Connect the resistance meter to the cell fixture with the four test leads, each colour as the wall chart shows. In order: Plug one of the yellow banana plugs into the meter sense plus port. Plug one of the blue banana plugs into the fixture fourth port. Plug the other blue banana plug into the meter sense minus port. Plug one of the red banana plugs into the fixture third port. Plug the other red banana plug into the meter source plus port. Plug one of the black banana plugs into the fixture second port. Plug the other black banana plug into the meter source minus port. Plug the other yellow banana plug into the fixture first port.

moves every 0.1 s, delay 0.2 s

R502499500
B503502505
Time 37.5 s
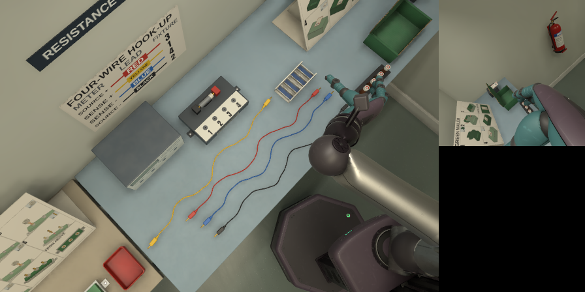C578 R577669328493544589599512501096t515488623i521606624m504606625r487607622l472604602e625646231

B510507519
B520513536
R498501500 B529520552
B534524562
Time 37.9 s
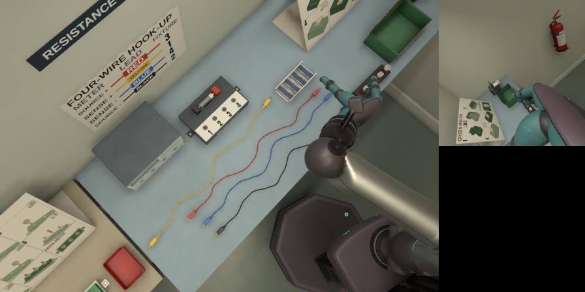C578 R568668326488544589599513507096t515488623i521606624m504606625r487607622l472604602e620646232

B536526566
B535524563
B530521555
B522516542
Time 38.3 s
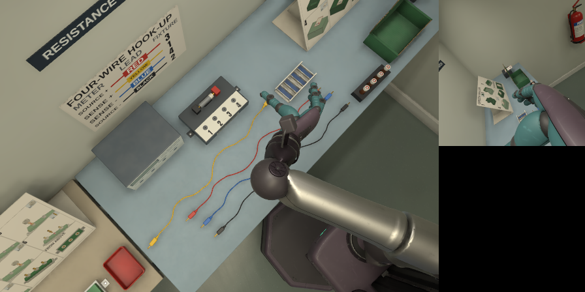C578 R531669318472545585596512525096t515488623i521606624m504606625r487607622l472604602e601646235

B513509525
hold
hold
hold
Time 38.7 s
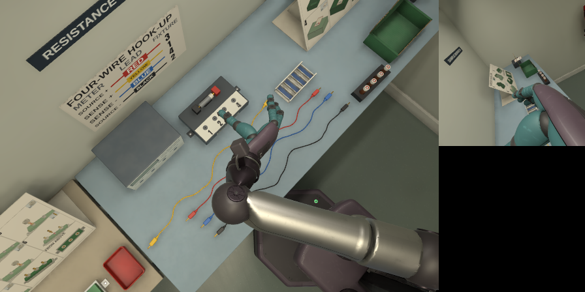C578 R516669311465545583594512533096t515488623i521606624m504606625r487607622l472604602e593646235

hold
hold
hold
hold
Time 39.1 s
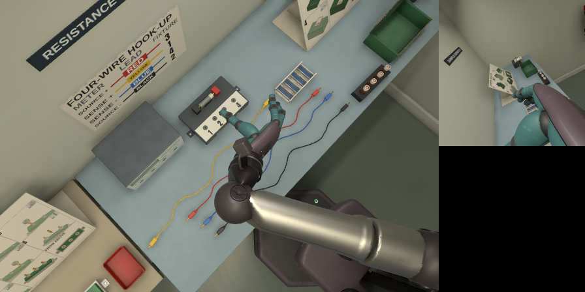C578 R516669311465545583594512533096t515488623i521606624m504606625r487607622l472604602e593646234

hold
Ri499500500m500495500r500499500
Ri497500500m500471496r500482501l500495503
Ri495500500m501447477r501452490l503467506
Rm502449460r502438461l507440489
Ri497500500m502471456r502458450l507444460
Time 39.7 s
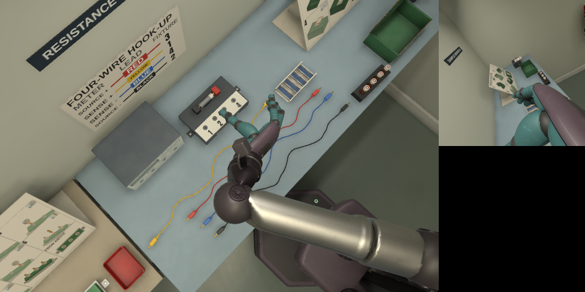C578 R516669311465545583594512533092t515488623i519606624m504586623r488594623l472600604e593646235

Rm501490473r501484459l502473455
hold
Rm500499497l501501493
R502501501t500504501i500493501r501500498l501500496
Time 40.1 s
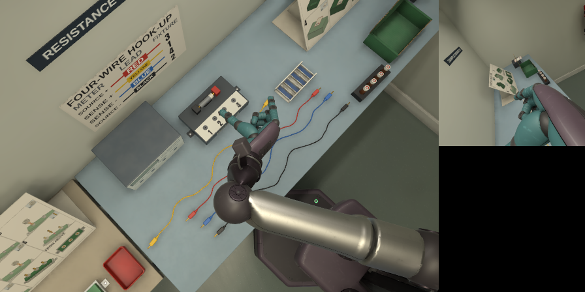C578 R516669311465545583594512533071t515488623i515605624m506544576r490540570l478538566e593646235

R503509504499502500500t500512501i500484501
R504520507498506499500t500514501i500485501r500501499
R507537514496511498500t500513500i500487500
R508553520494515497500t500512500i500487500
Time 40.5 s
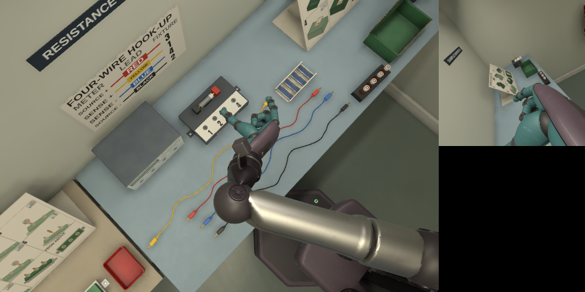C578 R517670312466545583594512532057t515496624i515593625m506543575r490540567l479539560e591646235

R510566525492518497500t500513500i500488500
R511572527491520497500t500513500i500495500
R512574528491521497500t500510500i500495500
R513575528491521497500t500505499i500492499m500500499r500500499l500500499
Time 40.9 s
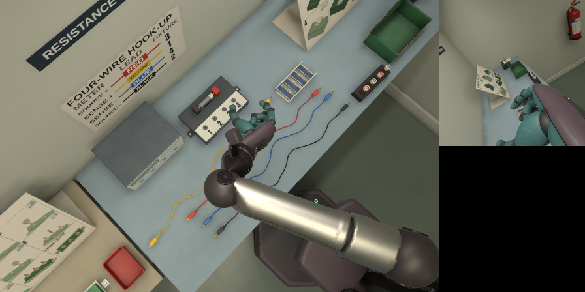C578 R519687318482551584598511515033t515512624i515577625m506543574r490540566l479539560e579649236

R513575528491521498500t499500500i500497500m500501500r500500499l500500499e445527520
R513575528491520498500t500507499i500492499m500500499
R513574529491520499500t501521495i502481495m500500497r500500498l500500498
R512575529491520500500t500503500i500497500m500500501r500500501l500500501
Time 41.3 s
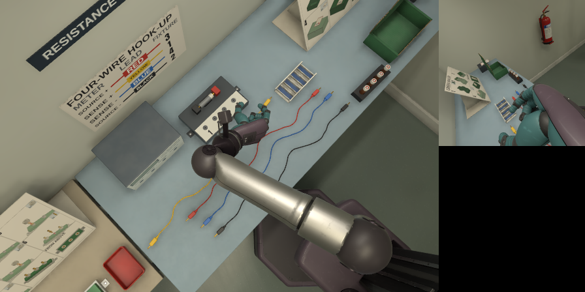C578 R523712327503559580599507490024t515519624i515572625m506544574r490540565l479539559e561657241

R513575529491521501500t500493502i499509502m500500502
R513575529491521501500
R513574528491520502500e476546559
R513572527491519502500t500498500e487546566
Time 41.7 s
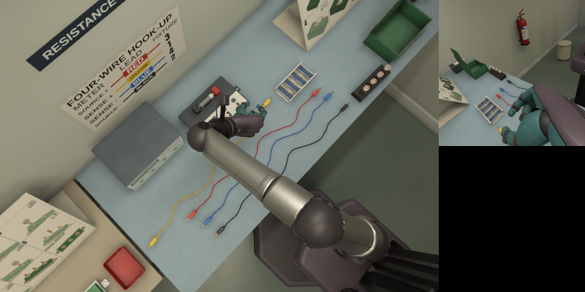C578 R527737336522567571594505467018t515523624i515570625m506543574r490540566l478539560e547671254

R512566523492517502500e496544564
R511558519493515501500e500542556
R508545514495511501500e503534544
R506532509497508501500e503526531
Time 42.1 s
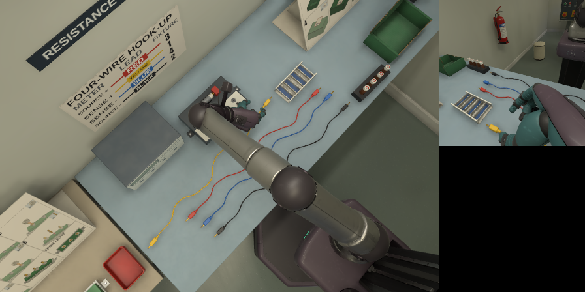C578 R531760344535573559585501447023t515520625i515573626m506543575r490540566l478539560e543685274

R504518505
hold
hold
hold
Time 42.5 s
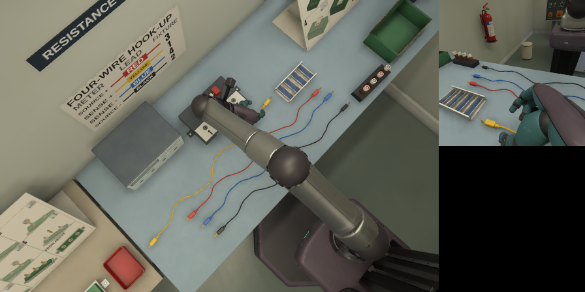C578 R533771347540575553580500440023t515520625i515573626m506543575r490540566l478539560e543691282

hold
hold
hold
R502499499
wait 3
R504502502
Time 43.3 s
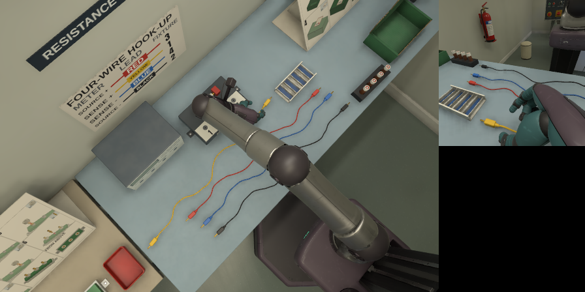C578 R533771347540575553580500440023t515520625i515573626m506543575r490540566l478539560e544691282

R507505504
R512511507500501500500
R515514509
R518517511e506507514
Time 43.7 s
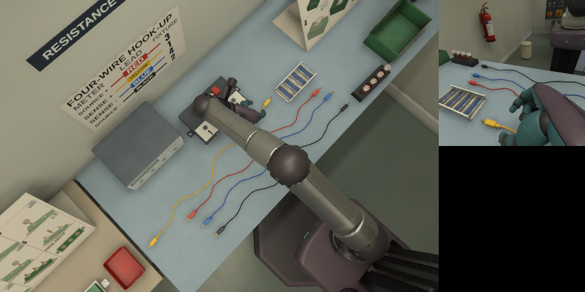C578 R534772348540575553580500440023t515520625i515573626m506543575r490540566l478539560e544692283

R518516511500501501500e509506516
R515514509e509505515
R511510506
hold
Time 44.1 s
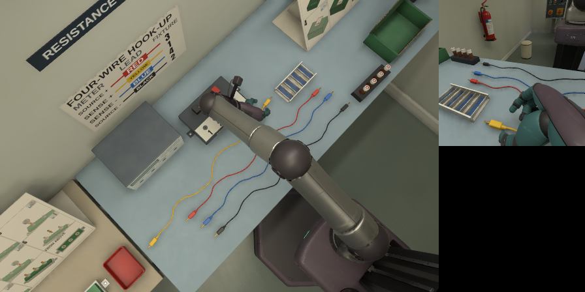C578 R539778352540575552579500439023t515520625i515573626m506543575r490540566l478539560e546693287

hold
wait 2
R503503502t500505500i500495500
R505506505t501511498i501489498m500500499r500500499l501500499
R508510508499500499500t500504500i500496500m500500499r500500499l501500500
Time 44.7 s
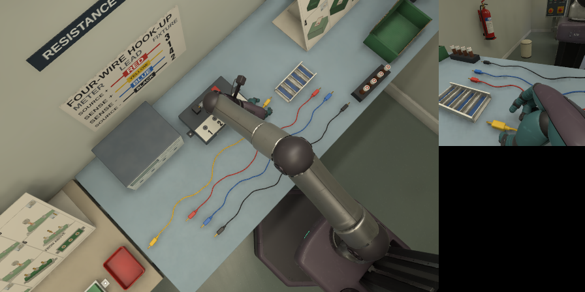C578 R541779353540576552579501439023t515520625i515573626m506543575r490540566l478539560e547694288

R509514509t501512497i502488497m500500498r500500498l500500499
R509515509t499498501i499503501m500500501r500500501l500499500
R507514507r500500501
R505511505
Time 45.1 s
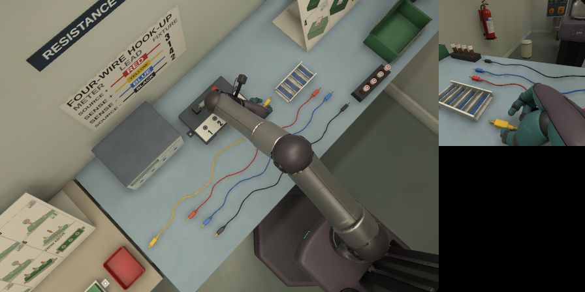C578 R542782355540576551579499439010t516529624i516564625m506543573r490540565l479539559e547696290

R503507502
R502504501t500499500l500501500
hold
hold
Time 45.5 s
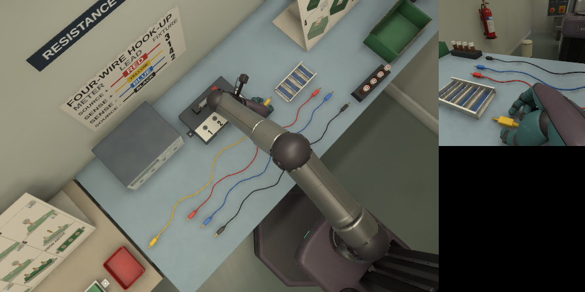C578 R544786357541576551579499439014t515526625i515568626m506543575r490540566l479538560e547699292

hold
R501501499
R501502499
hold
hold
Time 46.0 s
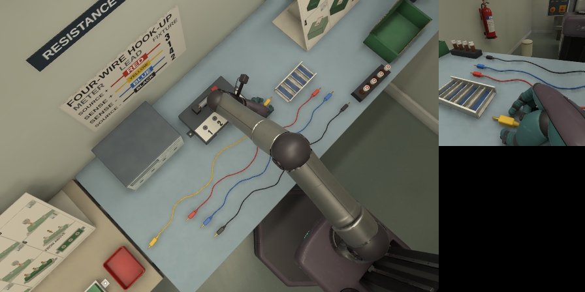C578 R544787357541576551579499439015t515526624i515568626m506543575r490540566l478539560e547699292

hold
R501502500t499499500
R501503500
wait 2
R503501500t499504500i500494500
R503500500
Rt499505500i500493500
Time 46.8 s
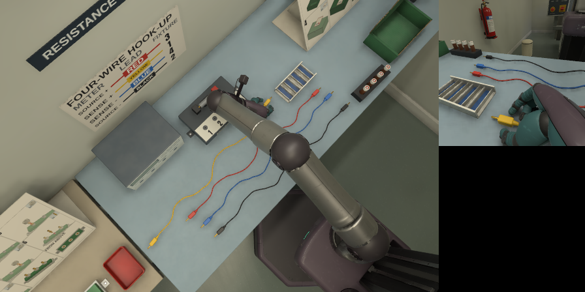C578 R544787357541575552579499439015t516526624i515568626m506543575r490540566l478539560e547700292

R503500501t499505500i500492500
Rt499505500i501493500
R502500500t499505500i501492499
Rt499505500i501493499
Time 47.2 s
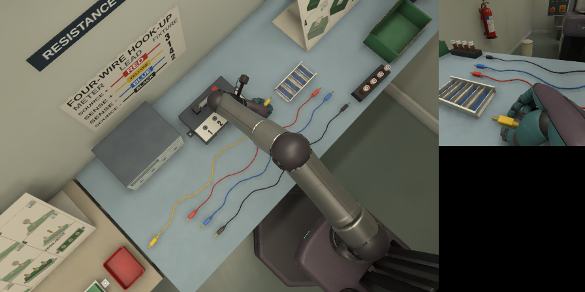C578 R544787357541576551579499439006t516531625i515561626m506543575r490540566l478539560e547699292

Rt500506498i501492497m500500499r500500499
Rt500513496i502486495m500500497r500500497l501500497
Rt501518493i503481492
Rt501517494i503484494m500500497r500500497
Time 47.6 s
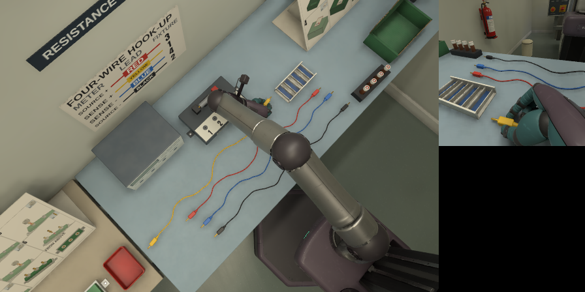C578 R544787357540576552579499439003t516532625i516557626m506543574r490540566l478539560e547699292

Rt500514495i502486495m500500497r500500497l501500498
Rt500508498i502491497m500500497r500500497l501500498
Rm500500497r500500497l500500498
Rm500500497r500500497l500500498
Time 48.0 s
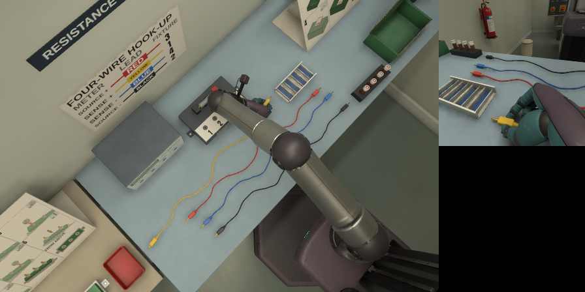C578 R544787357541576551579499439002t516533624i516557626m506544570r490540562l479539556e547699292

Ri501491497m500500497l500500498
R501497500500499500500
R500493498m500500497r500501499l500501499
R498485494500497500500
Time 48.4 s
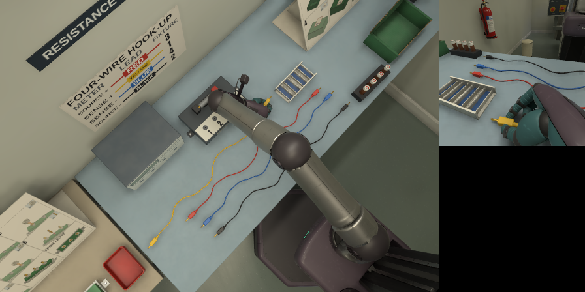C578 R545787357541576551579499439002t516532625i516557626m506544566r490540559l479540553e547699292

R496476488500495500500
R491468478500491501500i501492497m500501499r499501499l500501499
R485464465500487500500
R478465454500482500500e501454457
